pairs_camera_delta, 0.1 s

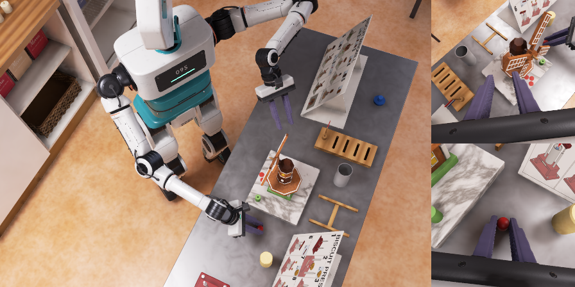R 169 329 1746, 65 37 67, -3 89 -46, 24. L 249 -74 1623, 30 83 47, -90 41 -14, 35. Base. Camera 1725, -7 -46 -88

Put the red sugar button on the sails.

R: position x=-1 y=-9 z=-17 rotation rx=-0.8 ry=+0.6 rz=-1.4 grip=-3 | base forward=+0 left=+0 turn_left=+0.0
